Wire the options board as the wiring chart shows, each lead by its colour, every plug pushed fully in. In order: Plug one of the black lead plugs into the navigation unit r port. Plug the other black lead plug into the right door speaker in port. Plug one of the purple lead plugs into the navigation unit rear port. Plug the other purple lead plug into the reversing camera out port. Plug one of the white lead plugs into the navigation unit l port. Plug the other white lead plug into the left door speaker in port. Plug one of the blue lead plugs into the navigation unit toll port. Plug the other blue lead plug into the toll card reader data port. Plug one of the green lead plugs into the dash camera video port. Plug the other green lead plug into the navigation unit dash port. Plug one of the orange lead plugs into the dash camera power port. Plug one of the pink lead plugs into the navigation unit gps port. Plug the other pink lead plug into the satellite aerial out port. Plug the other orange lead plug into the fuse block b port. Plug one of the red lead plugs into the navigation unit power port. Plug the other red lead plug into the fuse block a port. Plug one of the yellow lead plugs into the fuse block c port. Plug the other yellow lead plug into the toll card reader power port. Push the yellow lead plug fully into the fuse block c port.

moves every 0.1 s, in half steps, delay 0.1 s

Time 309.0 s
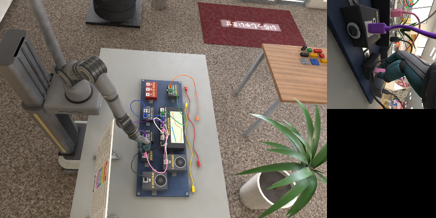C558 R506781349503575434600499504000t506533603i513551606m505538553e450674396

hold
hold
hold
hold
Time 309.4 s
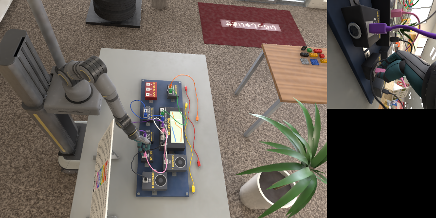C558 R506781349504575433600498504000t506533603i513551606m505538553e450674396

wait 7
R489514496
R488514497
R485516496
R485516496
hold
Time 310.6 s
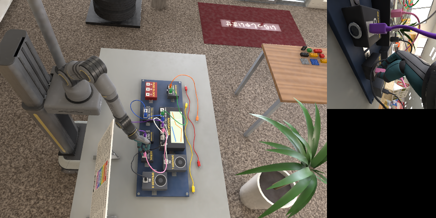C558 R506781349504575433600498504000t506533602i513552606m505538553e450674396

hold
hold
hold
hold
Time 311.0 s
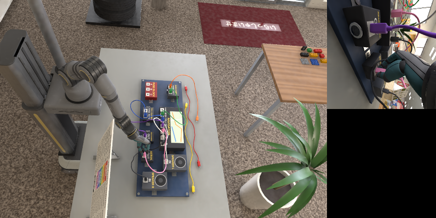C558 R505781349504575434600498504000t506533602i513553606m505538553e449674396

R492510497t510526487i507466482m500500501
R497504499t508514495i504477491m500500502
Rt507496501i501496498m500499505
Rt506490502i500502499m500499508
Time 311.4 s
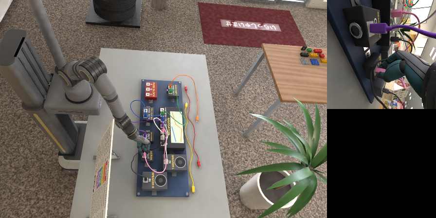C558 R505781349504575434600499504000t507532603i513553606m506538554e449674396

Rt506490502i500502499
Ri500501499
Rt500497500m500500502
R501498502t499500500
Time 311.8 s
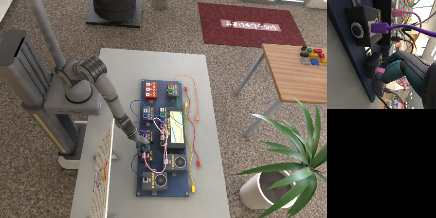C558 R505781349503575434600500504011t513523605i512557605m506537561e449674396

R500482515
R500462530i501498500
R502440545499500498500
R507424551498502495500t500497500i500502500
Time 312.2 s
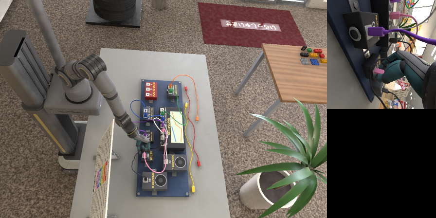C558 R505779351502575434600500503011t513523605i513556605m506536562e449672398

R522408540496504486500t500494500i499506500
R540392526494506476500
R555382511493510468500i500504500
R564376500493510464500
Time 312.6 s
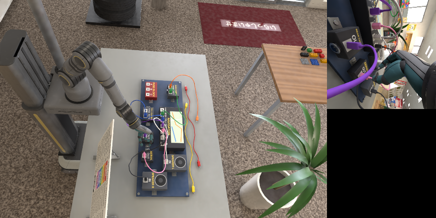C558 R507767357505574433600495502018t512518605i513560605m506536562e444665406

R567372499493512459500
R568370500497512458500
R570370504498514455500
R568372509501514453500
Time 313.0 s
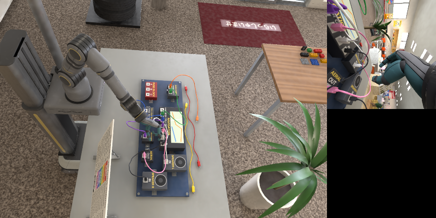C558 R519746357517569430596473496020t512517605i513562605m506536562e439661411

R567374523505514452500
R561384539509514452500
R538424566513510461500
R508470588519506474500
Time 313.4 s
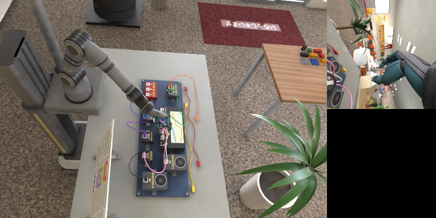C558 R529727360528565430586451488020t512517605i513562605m506536562e435659415

R481524600519500494500
R460562598518496507500
R449586586514494518500
R444594577511492524500
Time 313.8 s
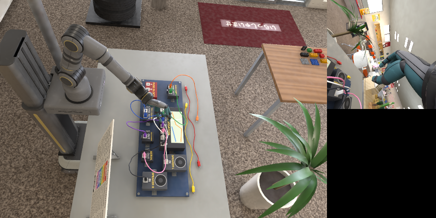C558 R527730375531570436583448483020t512517605i513562605m506536562e432657419

R448586560509492525500
R457572547505494522500
R474548529505496515500
R485528515
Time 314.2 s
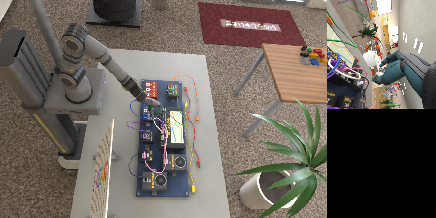C558 R519742384525576440589458484020t512517605i513562605m506536562e432657421

hold
R498504501
hold
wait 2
R509472516504502489500t500503499
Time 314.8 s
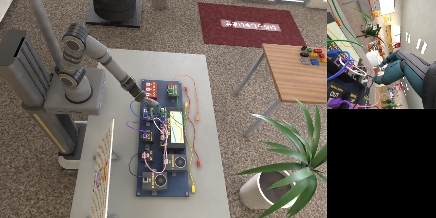C558 R518745386523577441591461484020t512517605i513562605m506536562e433657421

R515444535513504479500t501509498i501494499m500500499
R527418565523506463500t500502500i500499500m499500500
R534410588533510455500t500504500i500496500
R544414605542512446500t501511498i501490498m500500498
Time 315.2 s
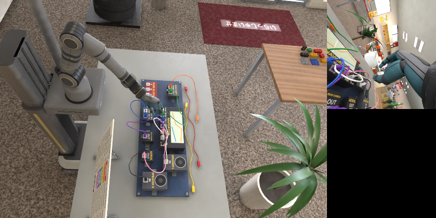C558 R519739389528578444587454481013t513522604i513559605m505536562e429656422

R548422614548512446500t500498500i499500500m500500501
R550432618553514446500i499503501
R552442622556514449500t499492501
R553454625558516453500
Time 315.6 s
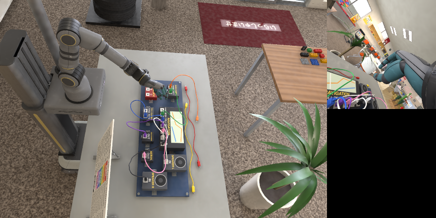C558 R527727406547578459570439464011t513523604i513557605m505536562e426655425

R555468629559516456500e552514508
R556480632563518459500
R556494632564520461500
R557510634564524463500
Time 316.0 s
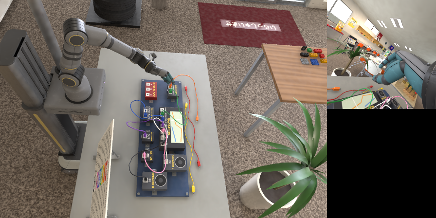C558 R534721423561575476554438443016t512520604i513559606m505536563e432657427

R558524636563526465500
R560540635564528467500
R557554634563530470500
R555566629561532471500
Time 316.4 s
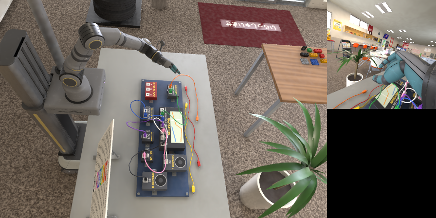C558 R545722446574566493532455417016t512519604i513559606m505536563e447664431

R551574624558532472500
R544574603550528475500
R534566581539524480500
R520546550525516487500
